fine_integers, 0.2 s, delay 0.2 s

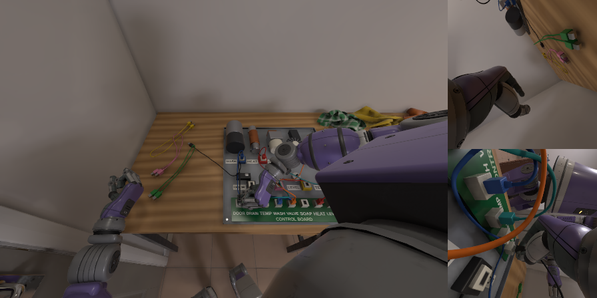R 247 -184 890, 40 66 -63, -85 53 2, 3, tips 14 34 124, 16 59 125, 7 45 63, -10 43 56. L 457 138 1000, 98 21 4, -21 98 -5, 12, tips 15 -27 124, 15 -66 125, 6 -43 74, -10 -40 66. Base. Head -28 50. Camera 97 -36 1409, 57 -30 -76, -47 -88 0
24652,-18443,89013,-11095,20313,5515,315,1403,3386,12367,1560,5932,12525,685,4470,6335,-994,4293,5611,45691,13767,99969,-2058,15167,1302,1232,1478,-2749,12402,1489,-6638,12532,645,-4323,7405,-980,-4031,6580,0,0,0,-4880,8710

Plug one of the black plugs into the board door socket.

24896,-18530,88505,-11088,20326,5481,0,1888,4761,11975,1778,4401,11951,675,4463,6398,-991,4275,5686,45750,13744,99965,-2057,15170,1305,1231,1476,-2738,12403,1478,-6599,12589,638,-4335,7416,-982,-4030,6590,8,7,3,-4871,8711
